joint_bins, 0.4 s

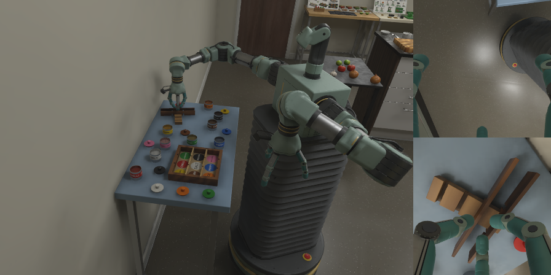R joints 96 68 -104 85 -117 97 -93, 481 -490 64, 0 0 -100, -16 -99 0, 25, tips 0 -21 147, 18 10 146, -18 10 146. L joints 129 72 -100 125 -113 133 -83, 329 352 265, 0 0 -100, 0 -100 0, 142, tips 0 82 147, 71 -41 147, -71 -41 147. Torso joints 329. Base. Camera 795 1010 908, -26 -78 -57, -96 29 4

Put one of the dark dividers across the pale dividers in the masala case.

123 128 129 127 129 123 132 45 128 128 128 128 128 128 128 128 128 128 128 128 128 128 128 128 255 128 128 128 128 128 128 128 128 128 128 128 128 128
